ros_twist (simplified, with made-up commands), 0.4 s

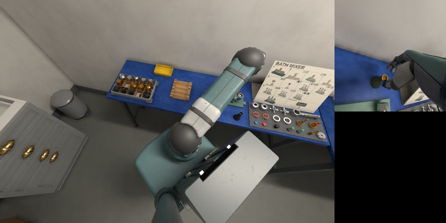R 182 -701 100, 0 0 -100, 15 -99 0, 35, tips 15 22 124, 21 72 126, 4 72 125. Base. Head -38 62. Camera -9 133 856, 37 -29 -88, -62 -79 0

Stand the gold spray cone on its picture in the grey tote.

twist: {linear: {x: -0.008, y: -0.004, z: -0.013}, angular: {x: 0.00, y: 0.00, z: 0.00}}
gripper: {position: 0.035}
thumb: {thumb_x: 0.000, thumb_y: 0.000, thumb_z: 0.000}
index: {index_x: 0.000, index_y: 0.000, index_z: 0.000}
middle: {middle_x: 0.000, middle_y: 0.000, middle_z: 0.000}
cmd_vel: {linear: {x: 0.000, y: 0.000}, angular: {z: 0.000}}
head: {pan: 0.00, tilt: 0.00}
